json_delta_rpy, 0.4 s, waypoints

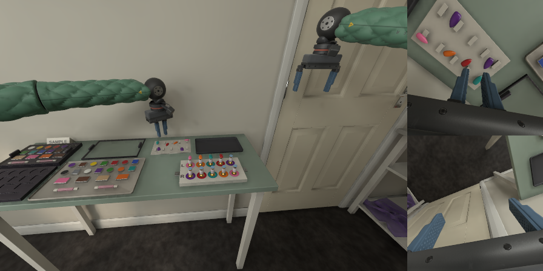R 801 -382 297, 0 0 -100, 0 100 0, 110. L 778 247 83, 0 0 -100, -67 74 0, 22. Camera 152 5 433, 87 6 -49, 7 -100 0

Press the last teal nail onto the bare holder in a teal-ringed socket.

{"right": {"position": {"x": 0.7, "y": 0.8, "z": -0.2}}, "left": {"position": {"x": 22.2, "y": 40.1, "z": -32.4}, "rotation": {"roll": 0.2, "pitch": 0.0, "yaw": -28.6}}}
